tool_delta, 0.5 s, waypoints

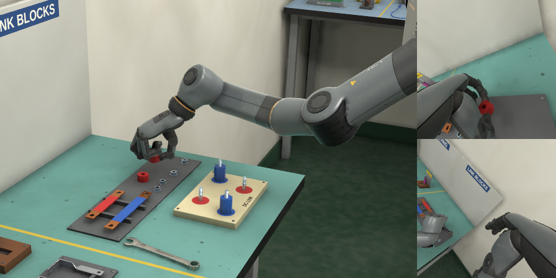R 101 266 1654, 0 100 0, -100 0 9, 96, tips 17 -13 122, 29 106 124, 6 107 125, -18 107 121. L -114 686 1482, -1 100 1, 98 1 21, 9, tips 17 -28 107, 25 -63 109, 6 -44 69, -13 -40 61. Camera 719, 1 39 92, 100 -2 0

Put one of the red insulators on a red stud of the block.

R500500500 L419531468501499502491t501492497i499509496m500500496r500499496
